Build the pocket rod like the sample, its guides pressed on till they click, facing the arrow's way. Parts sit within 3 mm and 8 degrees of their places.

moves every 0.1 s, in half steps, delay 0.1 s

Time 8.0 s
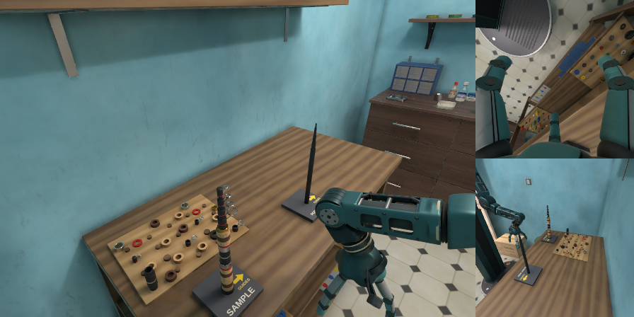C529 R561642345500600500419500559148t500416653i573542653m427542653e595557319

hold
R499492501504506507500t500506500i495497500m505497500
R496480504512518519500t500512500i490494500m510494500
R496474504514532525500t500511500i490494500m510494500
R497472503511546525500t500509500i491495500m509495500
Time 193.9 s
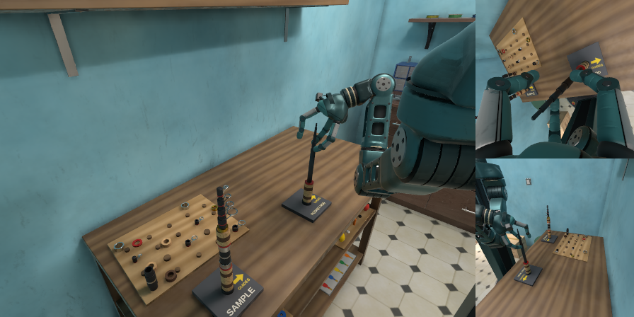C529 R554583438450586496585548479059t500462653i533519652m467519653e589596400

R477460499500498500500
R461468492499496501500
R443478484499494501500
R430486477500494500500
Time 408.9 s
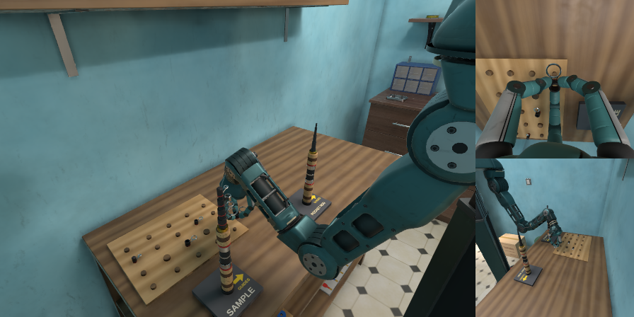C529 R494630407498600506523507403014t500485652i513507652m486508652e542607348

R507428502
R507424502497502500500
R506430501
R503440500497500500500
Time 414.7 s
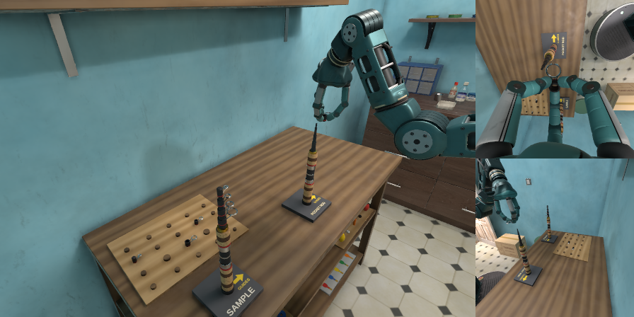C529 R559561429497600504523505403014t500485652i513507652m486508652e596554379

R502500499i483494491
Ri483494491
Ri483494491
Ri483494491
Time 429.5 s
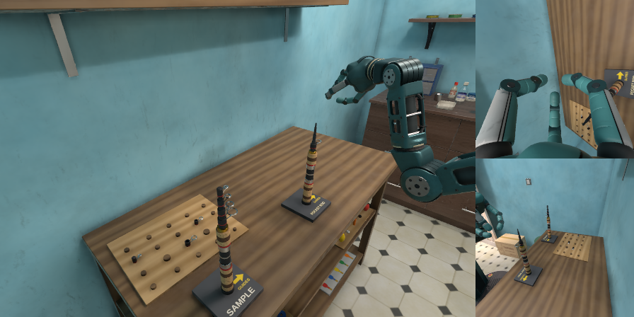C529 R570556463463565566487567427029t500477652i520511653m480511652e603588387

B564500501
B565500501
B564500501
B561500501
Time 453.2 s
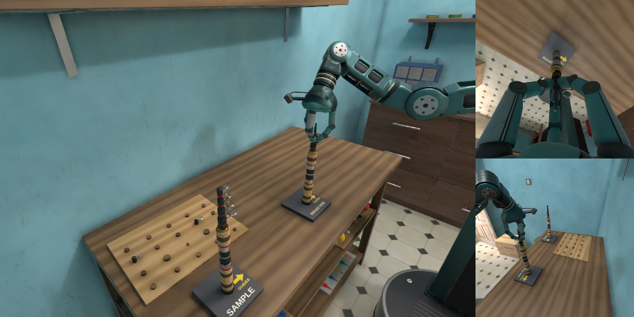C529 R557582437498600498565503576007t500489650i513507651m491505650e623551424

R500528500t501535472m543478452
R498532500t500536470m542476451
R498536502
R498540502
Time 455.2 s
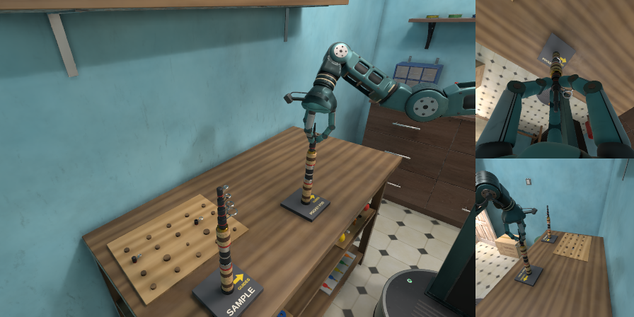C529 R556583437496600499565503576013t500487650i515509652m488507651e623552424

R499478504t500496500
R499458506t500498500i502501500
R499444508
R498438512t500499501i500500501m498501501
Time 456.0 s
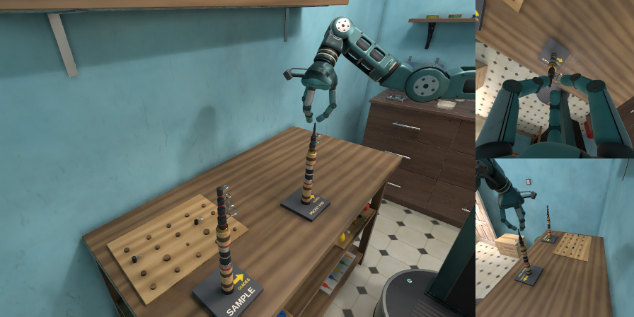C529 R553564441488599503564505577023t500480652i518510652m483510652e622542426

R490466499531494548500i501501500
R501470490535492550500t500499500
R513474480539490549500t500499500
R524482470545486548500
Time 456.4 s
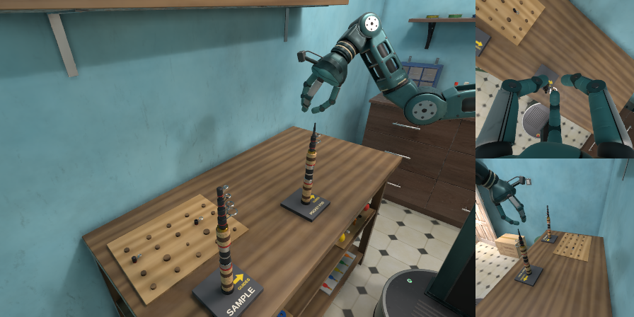C529 R551557441454585524557508581026t500479652i519511652m482511653e626562422

R533492463548484544500
R537506457551482537500
R538520453557480533500
R536532451560478524500
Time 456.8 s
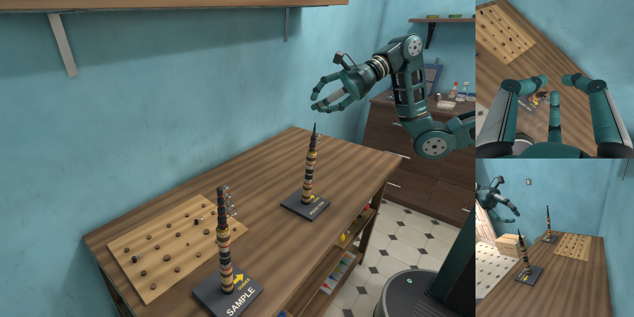C529 R557555434429558541547496588027t500478652i519511652m482511653e633579414

R532540451563478516500
R524542454564478510500
R516542457563476506500
R511542460565476501500
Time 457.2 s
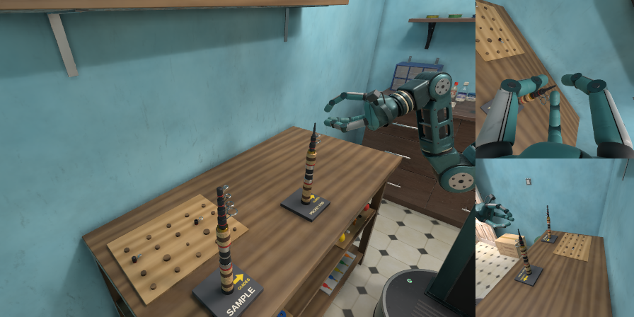C529 R563562424416526547535461585027t500478652i519511652m482511653e648598402

R507540463564476497500
R503540465564476495500
R500540468564476493500
R498538468564474493500
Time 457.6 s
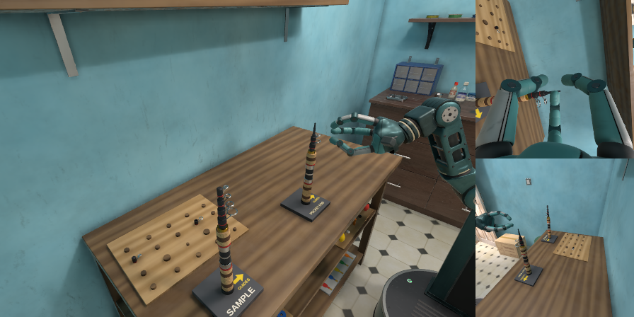C529 R565572415407504537519421558027t500478652i519511652m482511653e663607394

R496538472563474491500
R495538474563474489500
R495538474563472489500
R493538475563472489500
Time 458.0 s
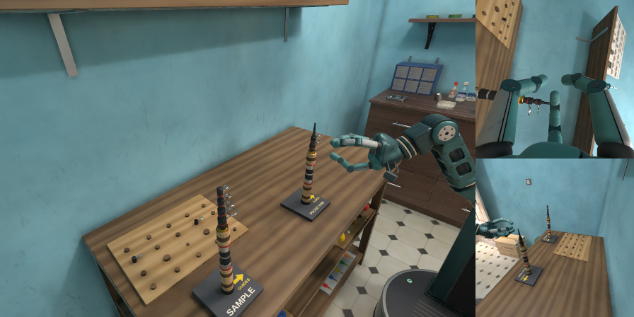C529 R564580408402497517506402516027t500478652i519511652m482511653e669610392

R493538477563472487500
R491534477561472488500
R489534477561472488500
R489534479561472486500
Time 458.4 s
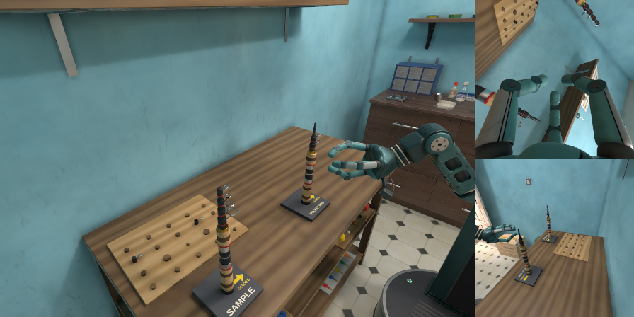C529 R562588403400503496499404471027t500478652i519511652m482511653e670610391

R489534479561470486500
R489534479560470484500
R487532482560470484500
R487530482558468484500
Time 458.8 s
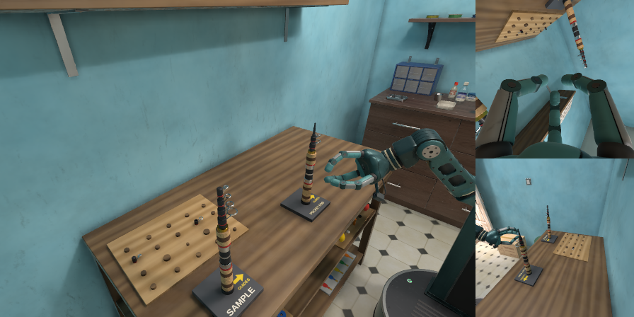C529 R560595398404517480500424435027t500478652i519511652m482511653e668610391

R487532480558468482500
R485530480558470482500
R485530480558468480500
R485530482558468478500
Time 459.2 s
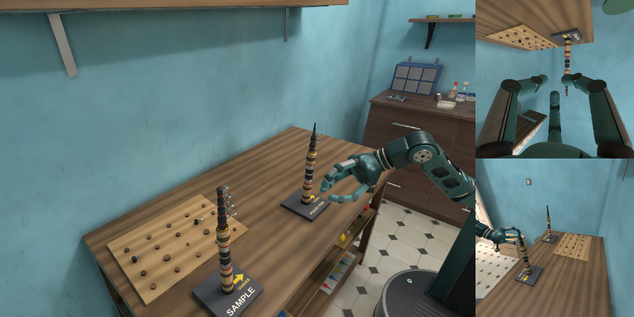C529 R557603393415544471513463408027t500478652i519511652m482511653e662607389

R485530482556468478500
R485528482556468478500
R485528480555466476500
R485530478555466474500
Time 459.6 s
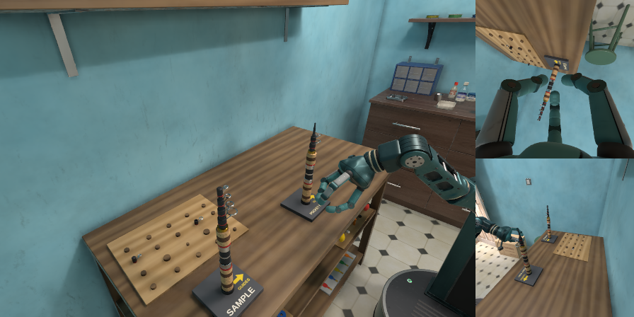C529 R554610390432569476533500406027t500478652i519511652m482511653e655604386

R485532480553468473500
R485536476550468469500
R482542472546468466500
R486542472534476469500
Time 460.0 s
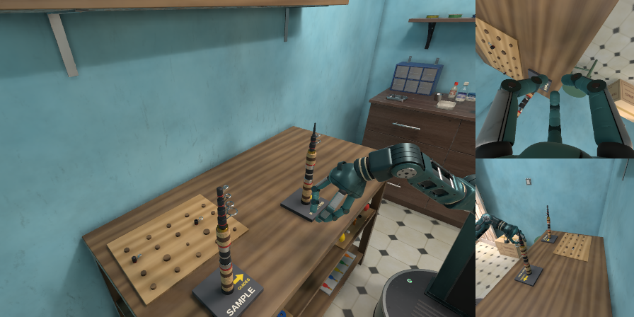C529 R551617386450586490555522419027t500478652i519511652m482511653e649600382

R491536475519484475500
R496524484508492485500
R499508494503496496500
hold
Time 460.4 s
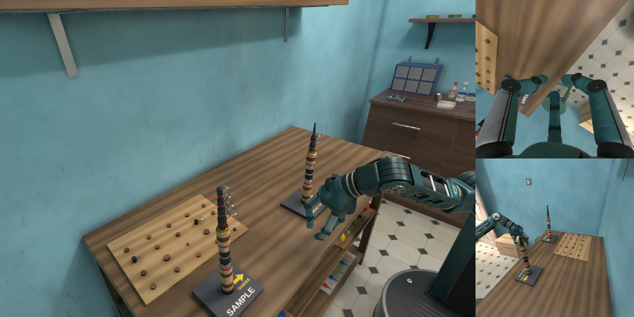C529 R550625381469595500570523432027t500478652i519511652m482511653e642595378

hold
hold
B503500498
B510500493
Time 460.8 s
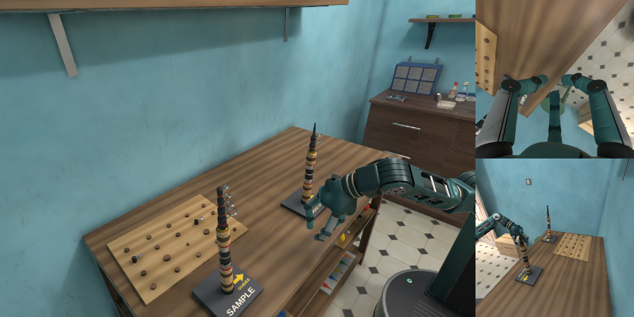C529 R550625381468595500570524433027t500478652i519511652m482511653e642595378

B519500486
B529499479
B537499472
R496504499 B545499468
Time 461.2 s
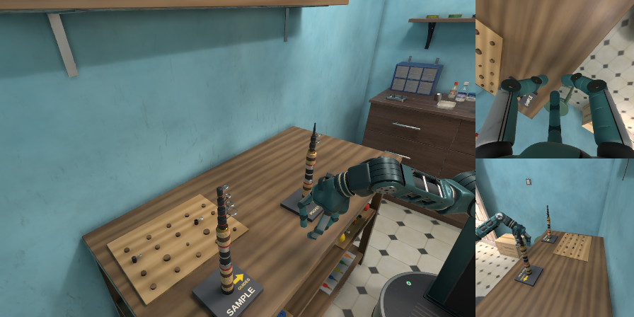C529 R542625383468595502566524429027t500478652i519511652m482511653e632595375

B552498463
B557498458
R498502500 B562497455
B566497453
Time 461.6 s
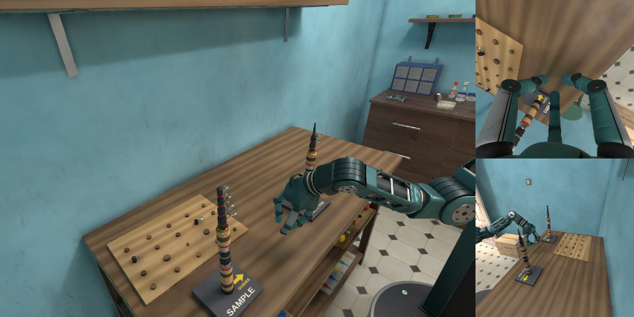C529 R523625388469595506558524422027t500478652i519511652m482511653e611595370

B568497451
B569497450
B569497450
B568497451
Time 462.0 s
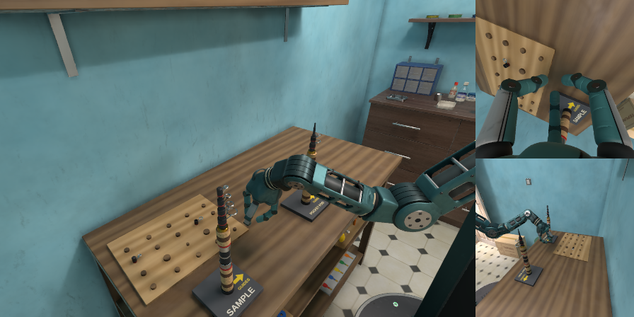C529 R503625397470595510547524415027t500478652i519511652m482511653e591595367

B566497452
B561497455
B556497459
B550498464
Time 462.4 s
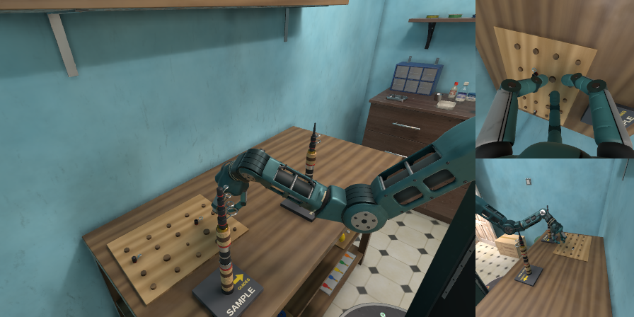C529 R482626410472595514534524409027t500478652i519511652m482511653e565595368

B544498470
B536499475
R502498499 B527499481
B518499487
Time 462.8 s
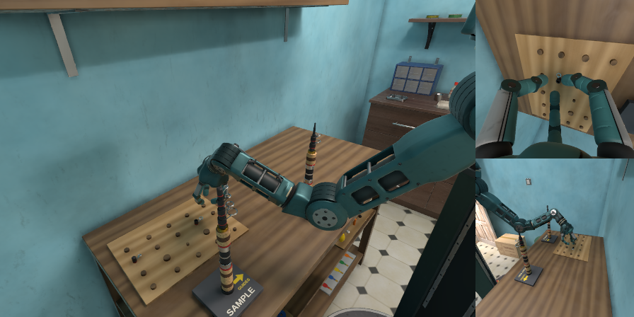C529 R468626421473595517524523406027t500478652i519511652m482511653e545595370

B509499493
hold
hold
R502498499
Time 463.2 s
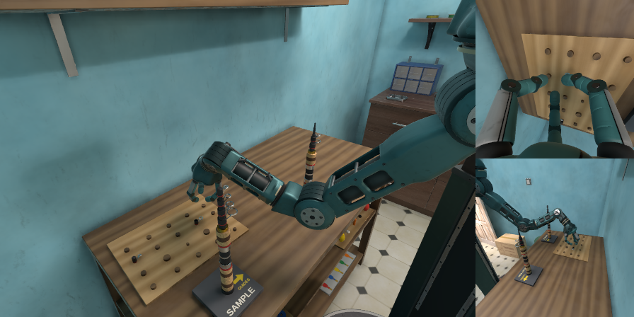C529 R465626423474595517522523405027t500478652i519511652m482511653e542595370

hold
hold
R494508492499498496500t500503500i498499500m502499500 B500500500
R491514484498498488500t500503499i497498499m504497498
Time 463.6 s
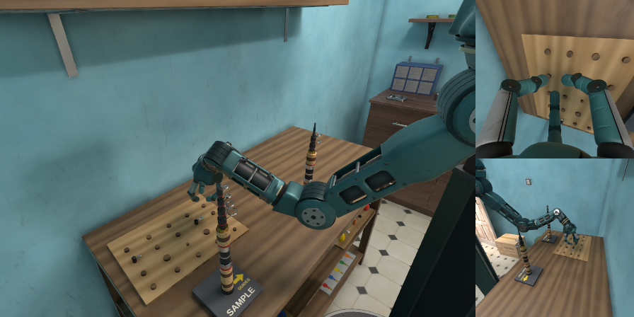C529 R466625423473595517522524405027t500478652i519511652m482511653e543595370

R486518478497496481500t500509496i488493495m513493494
R481522474493494477500t500501500i499499500m502499500
R480526473491494477500t500507497i492495496m508495496
R482524476489494478500t500497502i505503503m494503503
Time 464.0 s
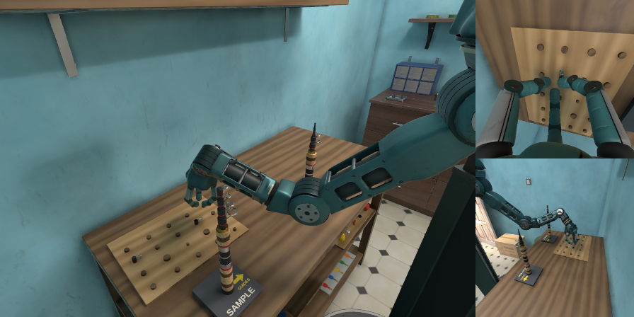C529 R463629418485598514528518406011t500485650i512507650m490506649e537590370

R487520482491494484500t500497502
R492516488494496490500i505503503
hold
R499502498
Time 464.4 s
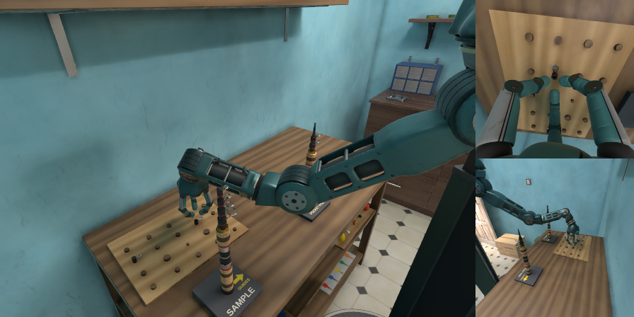C529 R461634414498600507533508406019t500482652i516509652m485509652e530583371

hold
hold
hold
R497514500500510500500
R496528501500516500500
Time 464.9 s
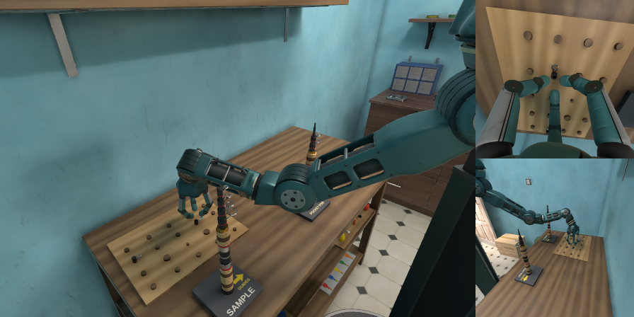C529 R460636414498600507530507405020t500481652i516509652m484509652e529581371

R494534502500516500500
R496534501498512501500
R498528501
R501522502
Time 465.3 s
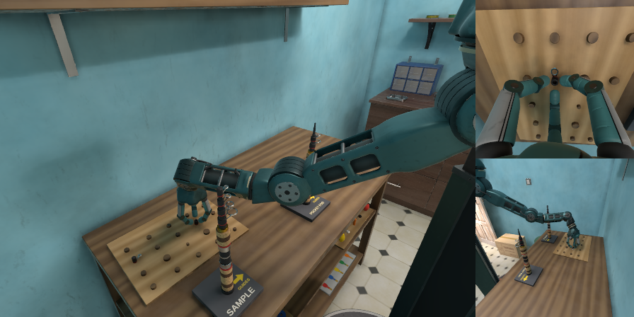C529 R459642414498600506522506403020t500481652i516509652m484509652e526578371

hold
hold
hold
hold
R500502500t500505500i496498500m504498500
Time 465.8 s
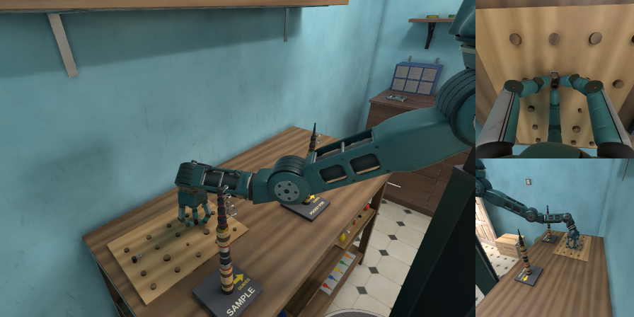C529 R460644414498600506522506403020t500481652i516509652m484509652e526577372

hold
R498500501t500505500i496498500m504498500
Rt500505500i496497500m504498500
Rt500505500i496498500m504498500
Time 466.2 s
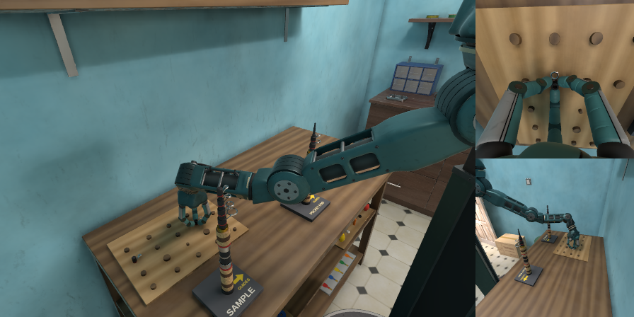C529 R459644414498600506522507403012t500486653i513507653m487507653e526577372

Rt500502499i497498499m503498499
Rt500506496i491495495m509495495
Rt500511493i485491490m515492490
Rt500513493i484491489m516491489
